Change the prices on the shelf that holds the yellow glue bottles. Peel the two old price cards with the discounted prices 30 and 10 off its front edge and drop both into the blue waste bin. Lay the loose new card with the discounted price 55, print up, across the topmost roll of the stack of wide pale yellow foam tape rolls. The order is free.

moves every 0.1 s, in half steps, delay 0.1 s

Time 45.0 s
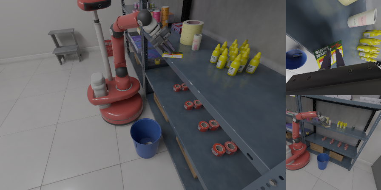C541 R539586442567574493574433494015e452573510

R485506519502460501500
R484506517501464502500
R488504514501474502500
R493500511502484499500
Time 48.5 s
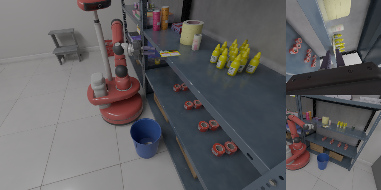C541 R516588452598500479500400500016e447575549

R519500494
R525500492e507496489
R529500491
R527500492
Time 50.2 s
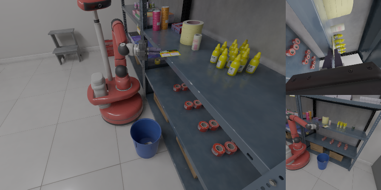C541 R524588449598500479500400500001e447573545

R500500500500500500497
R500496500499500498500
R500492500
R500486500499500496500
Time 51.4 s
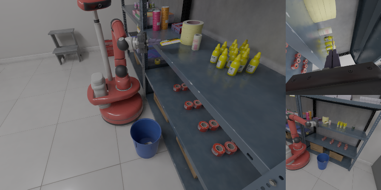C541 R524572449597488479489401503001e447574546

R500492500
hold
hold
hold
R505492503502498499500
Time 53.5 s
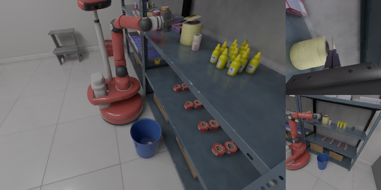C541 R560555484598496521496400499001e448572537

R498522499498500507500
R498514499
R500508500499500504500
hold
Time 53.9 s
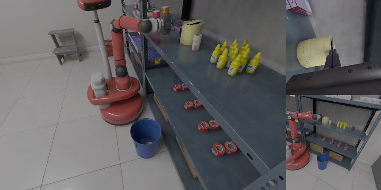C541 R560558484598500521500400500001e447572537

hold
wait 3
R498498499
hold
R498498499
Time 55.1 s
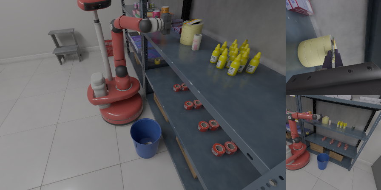C541 R559558484598500521500400500016e447572537

hold
hold
hold
R499494498501500502516
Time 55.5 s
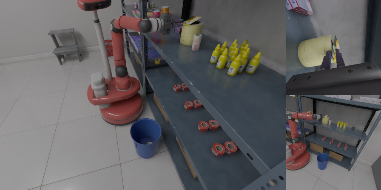C541 R559558484598500521500400500016e447572537

R501488498500500506500
R502490499498500513500
R500496500496500516500
R500500500495500518500
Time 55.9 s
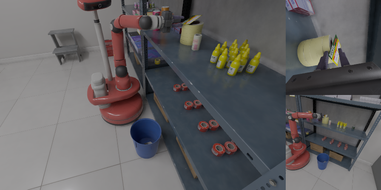C541 R560557484597508521508400502032e448572536

R502502499496500520500
R502504499494500523500
R502504501495500525500
R502502501495500525500
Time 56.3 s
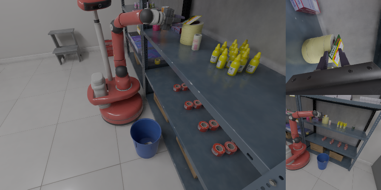C541 R560557484595525521524403505032e449572532

R502502499496500522500
R502502499494500523500
R502504501494500523500
R502504501494500523500
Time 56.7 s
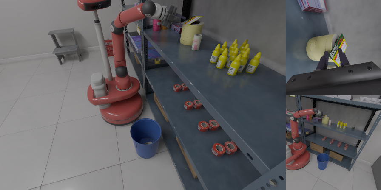C541 R561558484589541519541409509032e451572525

R500504500496500522500
R500502500496498522500
R502502499495500525500
R502504501493500525500
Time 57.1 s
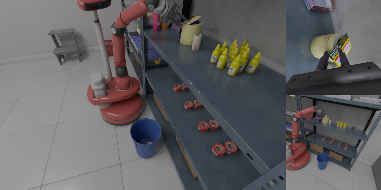C541 R561559484580557518555418512032e454573515

R502504501495500525500
R500504500497500518500
R499506498497500511500
R498506501
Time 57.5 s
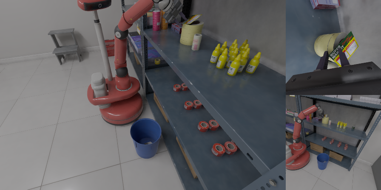C541 R562560484572568516566426514032e460575507

R498506501
R498504501
R498502501
hold
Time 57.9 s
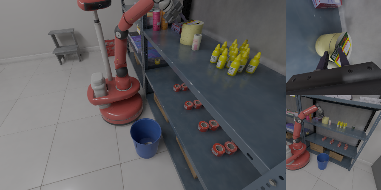C541 R562561484572568516566427515032e460575508

R498500501
hold
hold
R496498499500500500524
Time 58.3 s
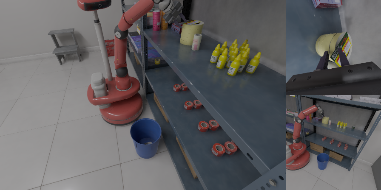C541 R562561484572568516566427515032e459575508

R489496499
R480492496
R469488495
R451486490
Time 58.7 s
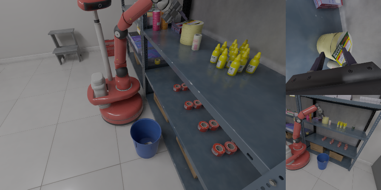C541 R558560483572568516566427514056e458574510

R435486486
R419486483
R408488480
R411488481
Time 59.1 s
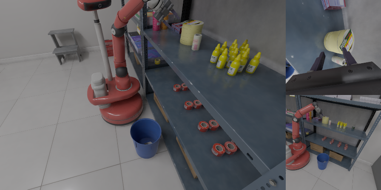C541 R542558480572568516566426514056e452572518

R422490484
R444494488
R464496492
R482498497
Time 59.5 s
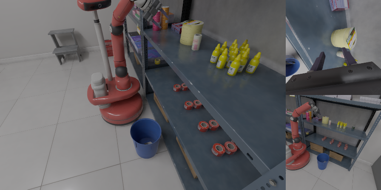C541 R529556477572568516566426515056e449572523

hold
hold
hold
hold
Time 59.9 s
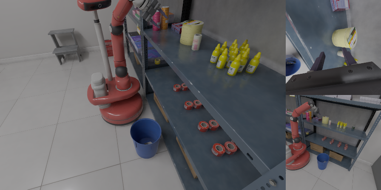C541 R529556477572568516566427515056e449572523

hold
hold
hold
hold
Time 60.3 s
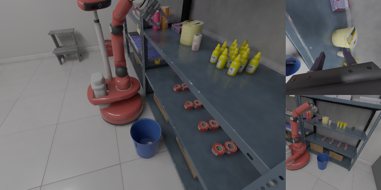C541 R529556477572568516566427515056e449572523

hold
hold
hold
hold
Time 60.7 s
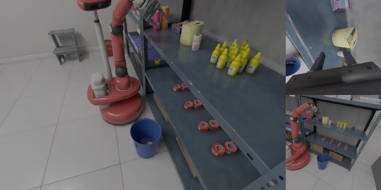C541 R529556477572568516566427515056e449572523

done
